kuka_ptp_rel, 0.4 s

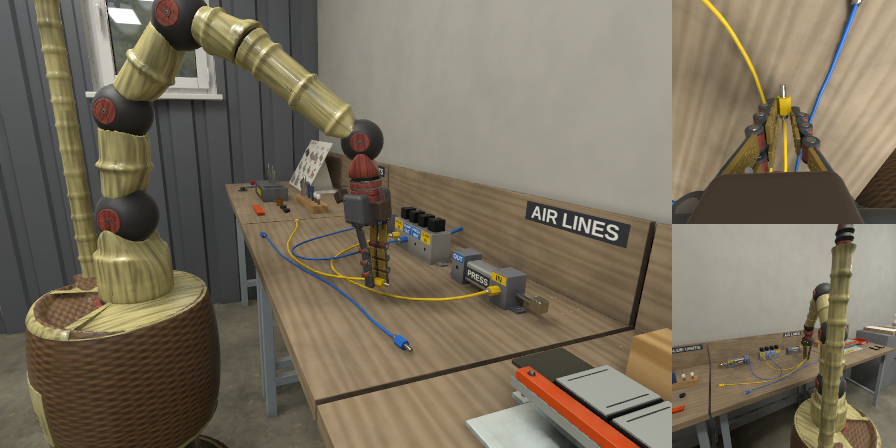R joints 51 6 25 97 1 45 38, 381 -433 57, 7 -8 -99, -100 -1 -7, 16. Torso joints 56. Base. Camera -179 -942 365, 64 72 -25, 75 -67 0

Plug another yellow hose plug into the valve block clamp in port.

PTP_REL {A1 -7.30, A2 -9.77, A3 3.68, A4 8.25, A5 -2.46, A6 -20.70, A7 -7.46}
GRIP(0.2)
